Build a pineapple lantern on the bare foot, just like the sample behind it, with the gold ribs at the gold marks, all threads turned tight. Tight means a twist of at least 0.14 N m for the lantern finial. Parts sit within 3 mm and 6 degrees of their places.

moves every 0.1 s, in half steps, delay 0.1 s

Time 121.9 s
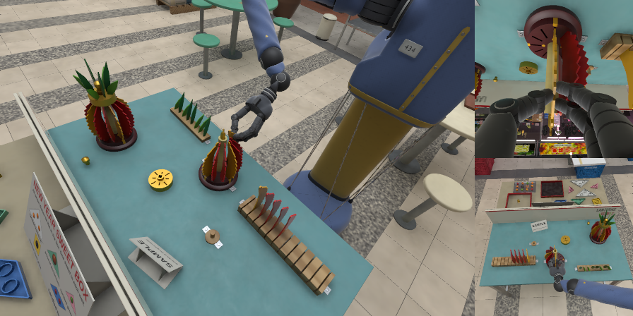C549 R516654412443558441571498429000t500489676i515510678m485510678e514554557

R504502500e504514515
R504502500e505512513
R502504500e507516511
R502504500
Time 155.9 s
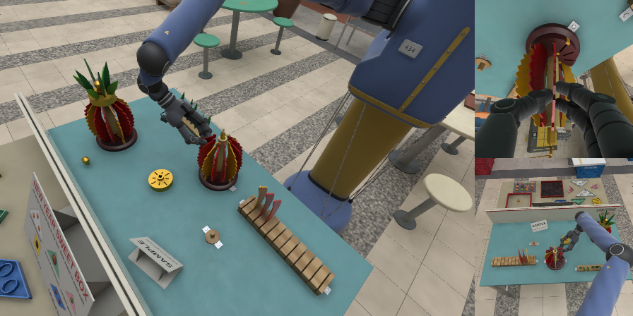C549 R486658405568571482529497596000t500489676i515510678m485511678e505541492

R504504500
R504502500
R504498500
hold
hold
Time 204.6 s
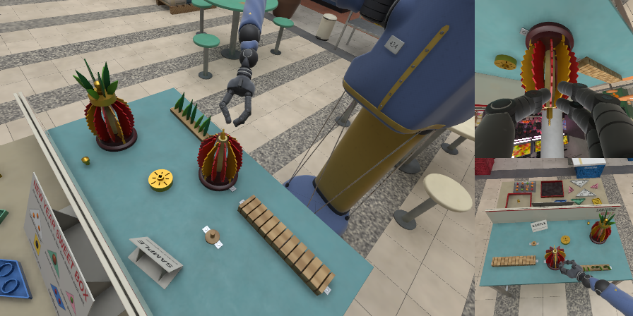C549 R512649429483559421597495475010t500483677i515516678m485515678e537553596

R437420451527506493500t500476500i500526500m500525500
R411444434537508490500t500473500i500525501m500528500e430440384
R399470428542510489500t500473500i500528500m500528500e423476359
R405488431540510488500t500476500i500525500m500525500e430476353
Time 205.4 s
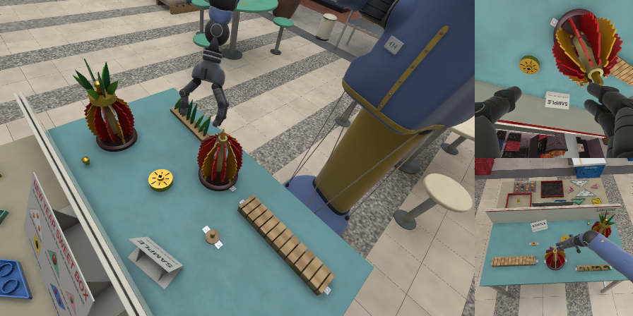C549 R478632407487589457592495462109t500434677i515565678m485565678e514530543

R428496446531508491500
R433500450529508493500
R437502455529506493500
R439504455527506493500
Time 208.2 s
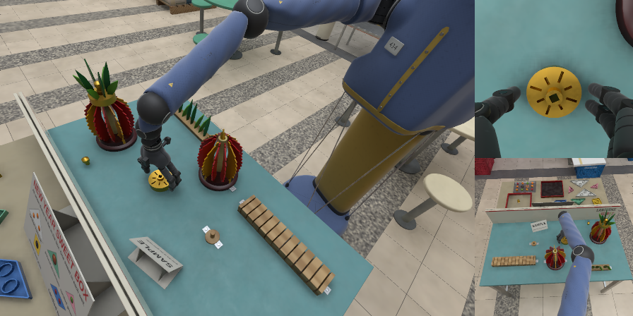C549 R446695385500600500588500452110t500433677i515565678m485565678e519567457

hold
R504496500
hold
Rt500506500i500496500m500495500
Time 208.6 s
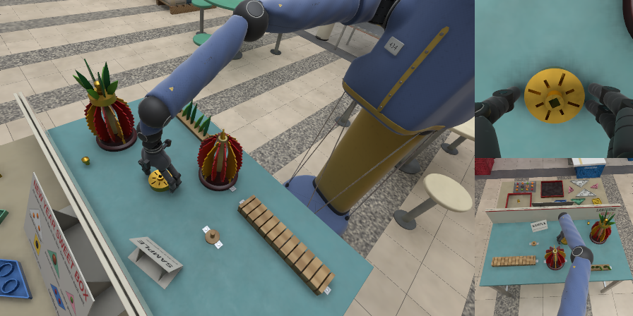C549 R446697385500600500588500452110t500433677i515565678m485565678e520569457

Rt500514500i500489500m500488500
Rt500513500i500488500m500487500
Rt500508500i500489500m500495500
Rt500491500i500495500m500495500
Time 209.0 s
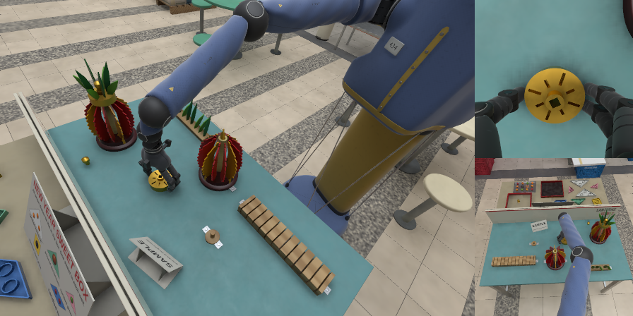C549 R446697385500600500588500452088t500445677i515555678m485555678e520569457

Rt500495500i500498500
Rt500505500i500493500m500491500
Rt500517499i500487499m500487499
Rt500522498i500483498m500483498
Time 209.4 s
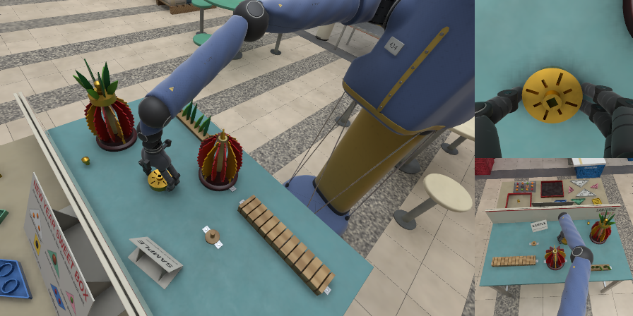C549 R446697385500600500588500452087t500442677i515552678m485551678e520569457

Rt500521498i500483498m500482498
R504492500t500520498
R506468501t500518499i500485499m500484499
R508438501500498500500t500516499i500486499m500485499
R521410506500492500500t500515499i500487499m500486499
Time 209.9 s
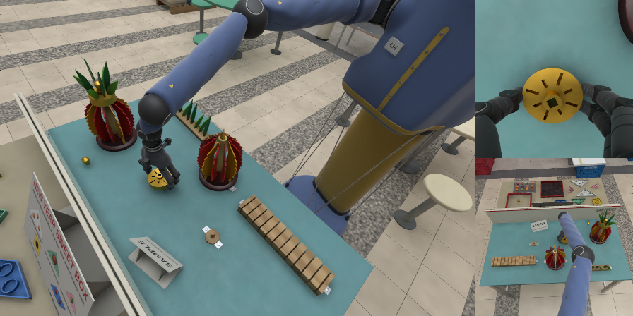C549 R446693385500600500588500452085t500443677i515550678m485550678e519567458

R539392510500484500500i500488499
R549380513500480500500t500515499m500487499
R553378514500478498500t500514499
R555378512500478496500e496414540
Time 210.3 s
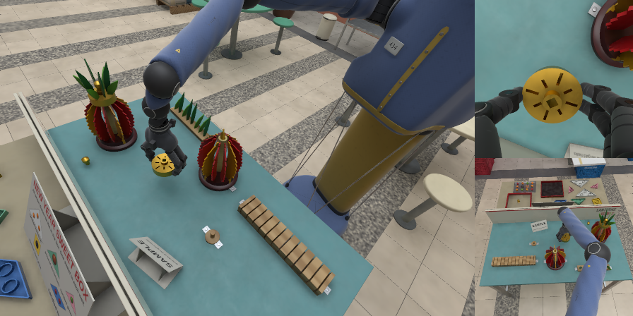C549 R454671387499600500593501463085t500443677i515550678m485550678e514549471

R553382512502478496500i500489499e502414534
R553380512502478498500m500488499e505418531
R555380514502478498500e508420533
R561384515500476496500
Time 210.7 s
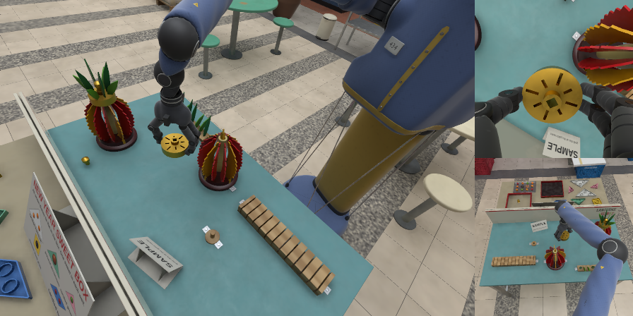C549 R466643390499600500598501480085t500443677i515550678m485550678e514525485

R571392516500472496500
R588410522502470498500
R604434526502466498500e511444544
R614466527502466498500e516438536
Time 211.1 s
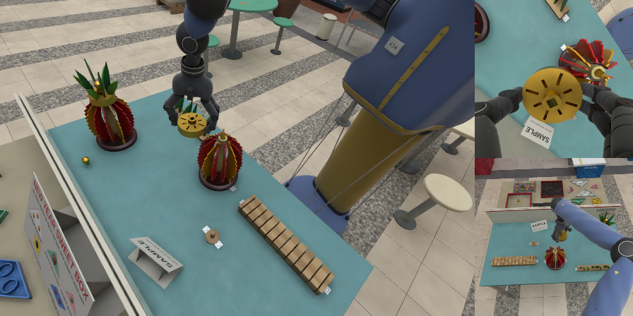C549 R483625395499600500600501502085t500443677i515550678m485550678e516510496

R614494527502468496500e513454530
R590520520500476496500e502490518
R557534514500484496500e495514511
R527526507
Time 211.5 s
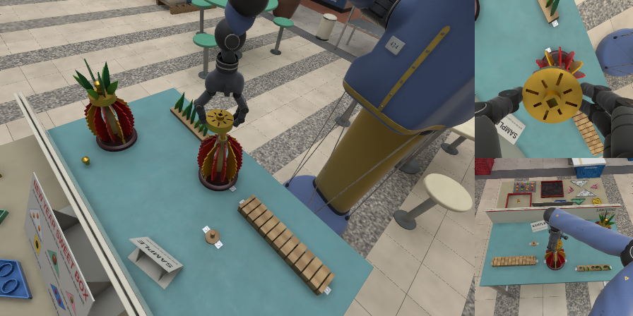C549 R501626399499600500598501519085t500443677i515550678m485550678e518504501

hold
hold
hold
R504496498500498500500
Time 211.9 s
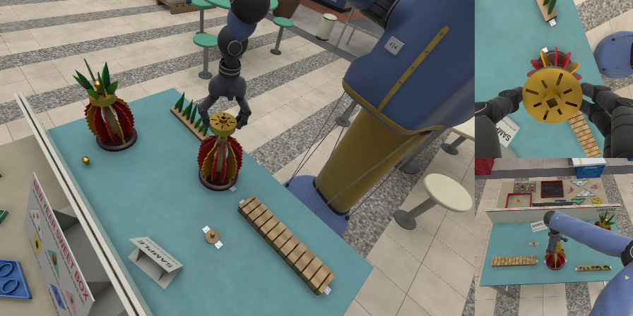C549 R503629400500600500598500521085t500443677i515550678m485550678e517505501

hold
R504504498
R508516497
R508524497
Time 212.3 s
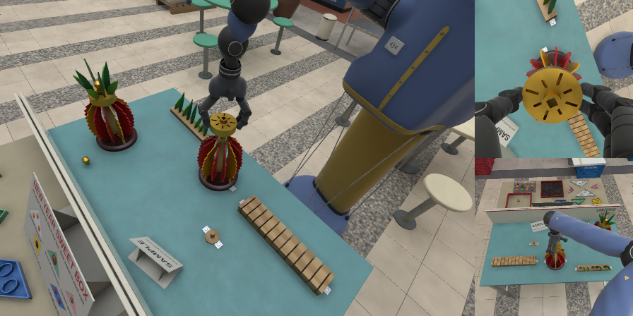C549 R503630399500600500598500522085t500443677i515550678m485550678e517506501

R506524499
R504518500498500500500
R504518500
R504518500
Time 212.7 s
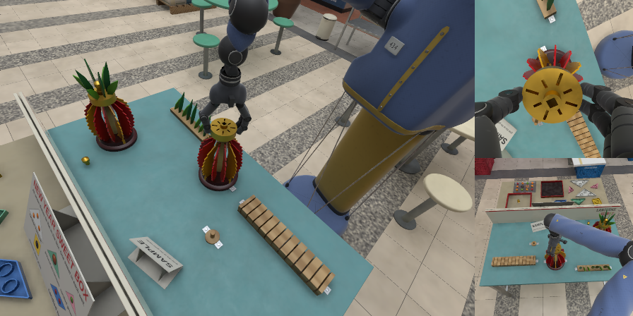C549 R503635399500600500598500522085t500443677i515550678m485550678e516509501

R504518498
R502516496
R502518498
R504518498
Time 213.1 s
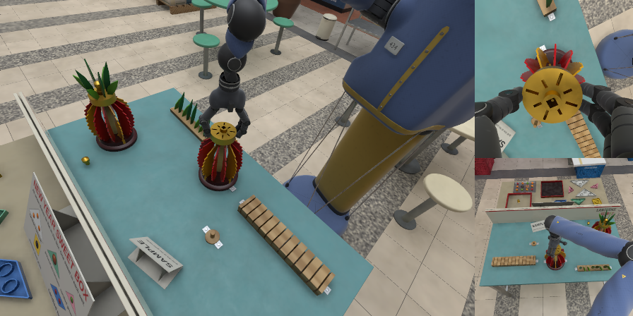C549 R503640399501600499598500522085t500443677i515550678m485550678e515513500

R504516500
R504514500
R502510500e499506492
R502506498
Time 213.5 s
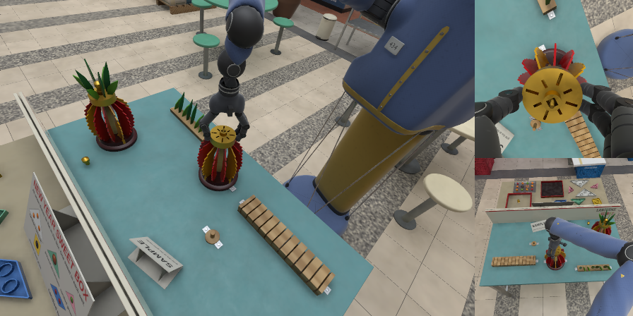C549 R503644399501600500598500522085t500443677i515550678m485550678e514514499

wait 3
Rt500510499i500492499m500491499
Rt500503500i500497500m500497500
Rt500499500i500501500m500501500
Rt500498500i500502500m500502500
Rt500497500i500503500m500503500
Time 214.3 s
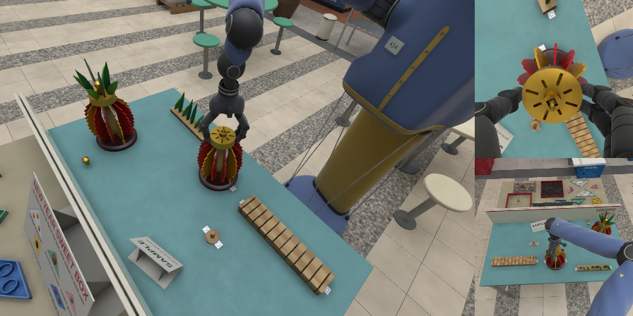C549 R503644399500600499598500522089t500441676i515552678m485551678e514514499

Rt500496500i500504500m500504500
Rt500495500i500508500m500509500
Rt500499500m500507500
Rt500501500
hold
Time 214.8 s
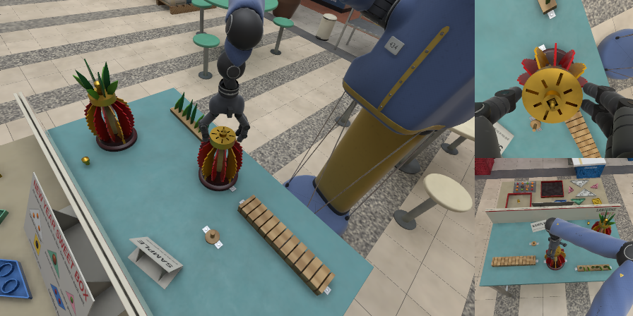C549 R503645399500600499598500522100t500436676i515558678m485558678e514514499

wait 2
R504494498
R504484498e498492496
R502468500e498476496
R502454500e498464498
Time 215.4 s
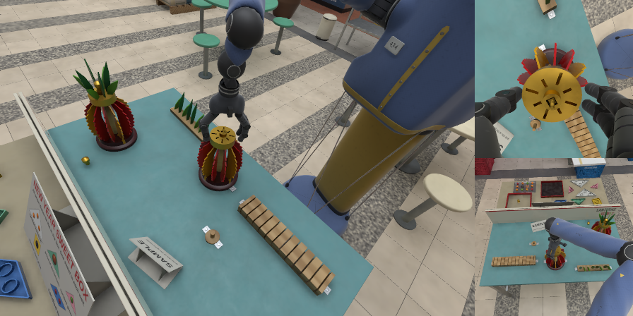C549 R503642399500600499598500522100t500438676i515560678m485559678e514511499

R504446500e500458498
R504444498e500458498
R504452498e498464496
R502458498e498466496
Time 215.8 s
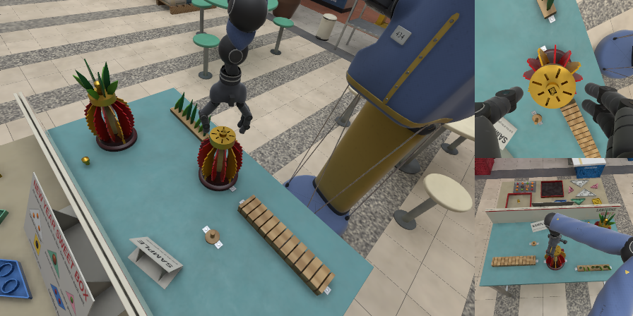C549 R504633399500600499598500522100t500438676i515560678m485559678e515503499

R502460498e498466496
R502456500e498464498
R504454500e498462498
R504458500e498464496
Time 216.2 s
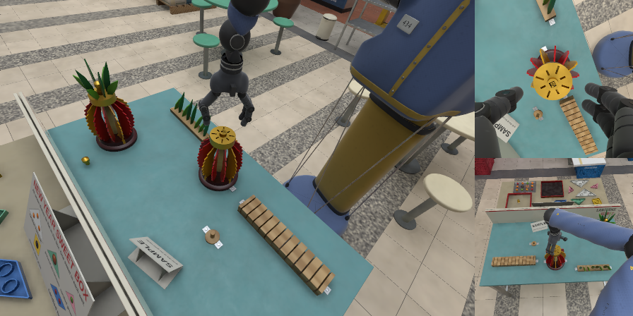C549 R503623399500600499598500522100t500438676i515560678m485559678e515492499

R504468498e497470494
R504482498
hold
hold
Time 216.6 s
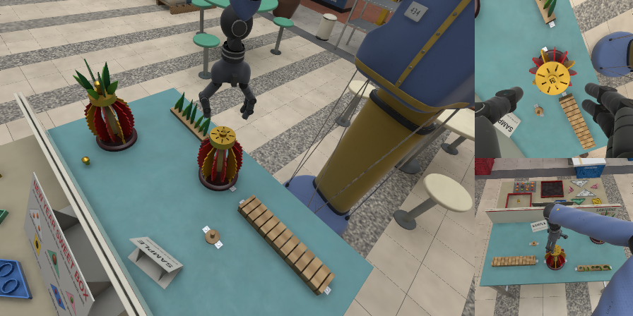C549 R504618399500600499598500522100t500438676i515560678m485560678e514488499

hold
hold
hold
hold
R504496500 B501499501
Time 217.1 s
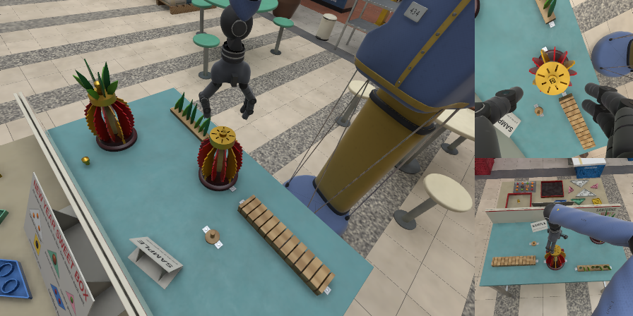C549 R504618399500600499598500522100t500438676i515560678m485560678e514488499

R506496505 B502498502
R505498509500502500500 B503498503
R507498509 B504498505
R511498509502502500500 B505497506
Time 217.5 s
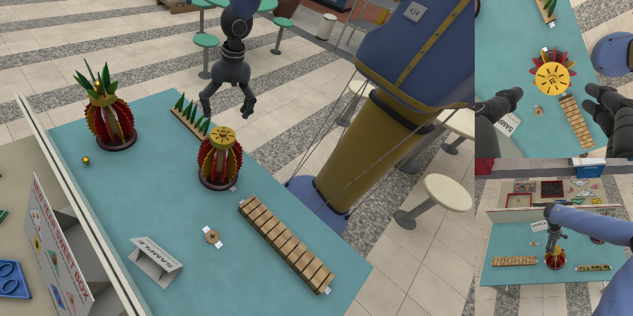C549 R503618400500600499598500522100t500438676i515560678m485560678e512488500

R511496511502502500500 B505496506
R512496515500504500500 B506495507
R514496520 B507494509
R514498522500504500500 B508494510
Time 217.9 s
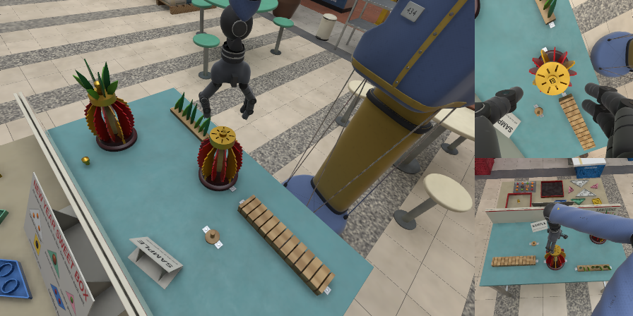C549 R504618399500600500598500522100t500438676i515560678m485560678e508487500

R514498522500504500500 B509494510
R516498522500504500500 B510493510
R517496524502506500500 B510492511
R519498526502506500500 B511492513
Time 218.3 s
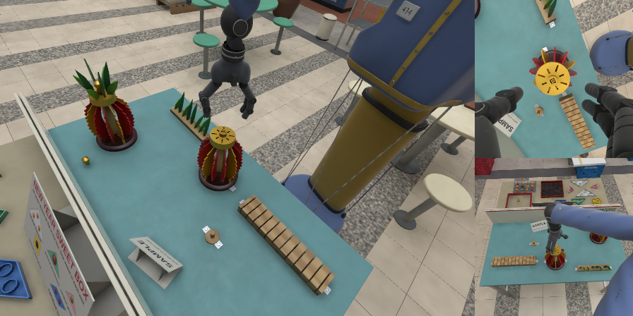C549 R503618400500600499598500522100t500438676i515560678m485560678e504488500

R519496528500506500500 B511492513
R521498530500504498500 B512491514
R521498530500506498500 B512491515
R521498530500506500500e499498526 B513491515
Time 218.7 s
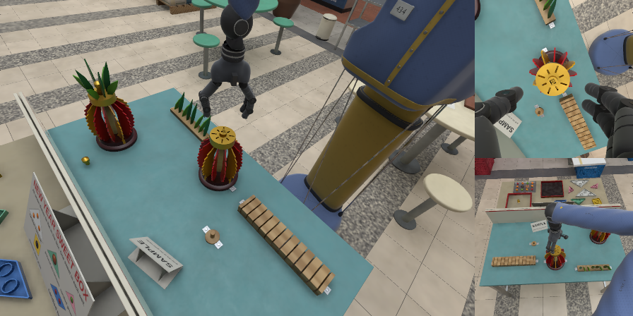C549 R504618400501600500598499522100t500438676i515560678m485560678e494488499

R521498532500506500500 B513490515
R523496533500506500500 B513490515
R522496535502506500500 B513490516
R522496535502506500500 B514490516
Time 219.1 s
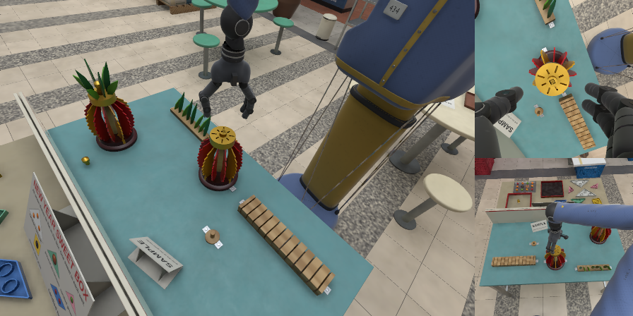C549 R504618400500600499598500522100t500438676i515560678m485560678e488487498

R523498533500506500500 B514490516
R523498533500508500500 B515490516
R522496535500508500500 B515489517
R522496535500506498500 B514489516
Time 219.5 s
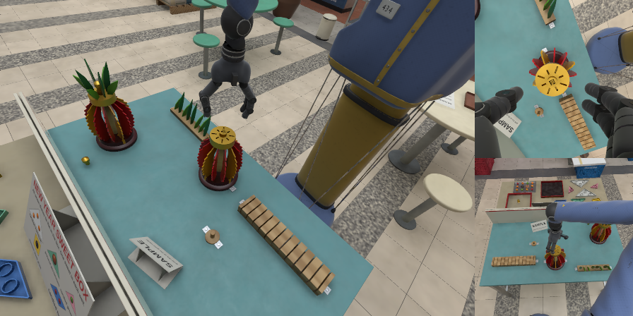C549 R503618400500600499598500521100t500438676i515560678m485560678e478488496

R524498535500506498500e499500528 B514490516
R524498535502506500500 B514490516
R525496533502506500500 B513490516
R523498533500506500500 B513490516
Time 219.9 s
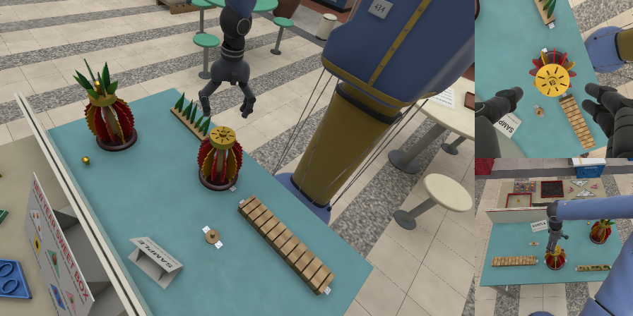C549 R503618400500600500598500522100t500438676i515560678m485560678e469487493

R521498532500506500500 B513490515
R521498532500506500500 B513491515
R519496530500506500500 B512491514
R521496528502506500500 B512491513
